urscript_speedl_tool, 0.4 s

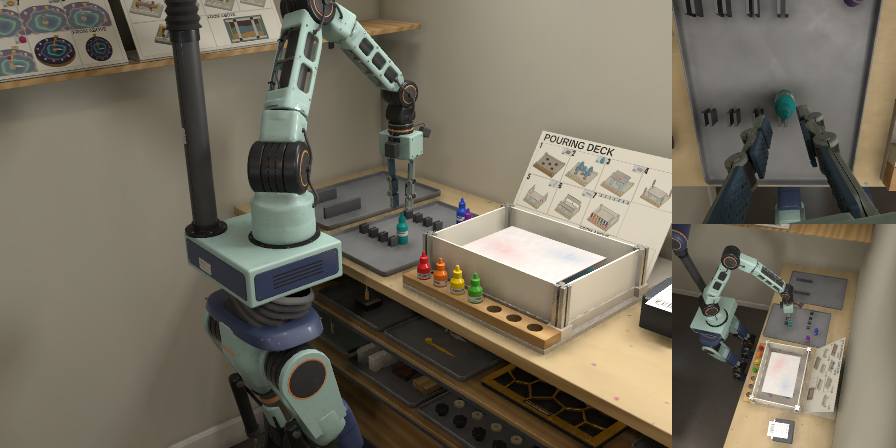R 143 664 1820, 1 100 0, 79 0 -62, 32. Base. Camera 1647, -1 37 93, 100 4 0

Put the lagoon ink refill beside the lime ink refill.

speedl(in_tool([0.002, 0.003, 0.093, 0.00, 0.00, 0.00]), a=5)
rq_move(196)
set_base([0.000, 0.000, 0.000])
